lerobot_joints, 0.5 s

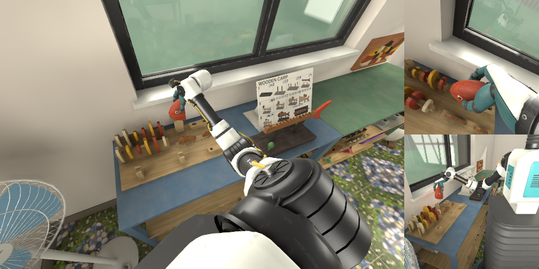R joints 28 30 90 31 -77 26, 581 -394 236, 13 28 -95, 94 -34 2, 49, tips 14 13 124, 24 76 125, 6 79 125, -9 40 61, -20 37 56. Torso joints 440. Base. Head -43 49. Camera 50 -58 740, 48 -44 -76, -68 -73 0
{"j1.pos": 28.3, "j2.pos": 30.2, "j3.pos": 90.4, "j4.pos": 31.3, "j5.pos": -76.7, "j6.pos": 26.0, "grip.pos": 51, "thumb_x.pos": 14.3, "thumb_y.pos": 12.9, "thumb_z.pos": 124.1, "index_x.pos": 23.5, "index_y.pos": 75.8, "index_z.pos": 125.2, "middle_x.pos": 6.2, "middle_y.pos": 78.6, "middle_z.pos": 125.4, "ring_x.pos": -9.3, "ring_y.pos": 39.7, "ring_z.pos": 61.1, "little_x.pos": -19.9, "little_y.pos": 37.3, "little_z.pos": 56.1, "t1.pos": 439.9, "forward.pos": 0.0, "left.pos": 0.0, "turn_left.pos": 0.0, "pan.pos": -43.0, "tilt.pos": 49.0}

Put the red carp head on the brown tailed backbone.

{"j1.pos": 36.5, "j2.pos": 43.1, "j3.pos": 89.3, "j4.pos": 50.3, "j5.pos": -85.7, "j6.pos": 18.3, "grip.pos": 36, "thumb_x.pos": 15.2, "thumb_y.pos": 27.8, "thumb_z.pos": 122.2, "index_x.pos": 22.8, "index_y.pos": 68.5, "index_z.pos": 124.2, "middle_x.pos": 5.7, "middle_y.pos": 71.1, "middle_z.pos": 123.1, "ring_x.pos": -9.5, "ring_y.pos": 39.9, "ring_z.pos": 60.8, "little_x.pos": -19.3, "little_y.pos": 37.2, "little_z.pos": 56.4, "t1.pos": 439.9, "forward.pos": -0.1, "left.pos": 0.0, "turn_left.pos": 0.0, "pan.pos": -43.0, "tilt.pos": 49.0}
